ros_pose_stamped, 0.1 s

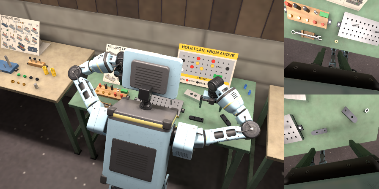R 377 -342 184, -1 0 -100, 0 -100 0, 110. L 365 219 251, 0 -1 -100, -1 -100 1, 41. Base. Camera -763 -315 1468, 64 24 -73, 31 -95 -4
right_pose: {position: {x: 0.3768, y: -0.3416, z: 0.1837}, orientation: {x: -1.000, y: 0.002, z: 0.006, w: 0.002}}
right_gripper: {position: 0.1100}
left_pose: {position: {x: 0.3653, y: 0.2193, z: 0.2507}, orientation: {x: 1.000, y: -0.004, z: -0.001, w: 0.003}}
left_gripper: {position: 0.0409}
base: {forward: 0.0000, left: 0.0000, turn_left: 0.000}

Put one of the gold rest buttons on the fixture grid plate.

right_pose: {position: {x: 0.3766, y: -0.3418, z: 0.1835}, orientation: {x: -1.000, y: 0.002, z: 0.006, w: 0.002}}
left_pose: {position: {x: 0.3816, y: 0.2567, z: 0.2188}, orientation: {x: 1.000, y: -0.004, z: -0.001, w: 0.002}}
left_gripper: {position: 0.0305}
base: {forward: -0.0001, left: 0.0001, turn_left: 0.000}
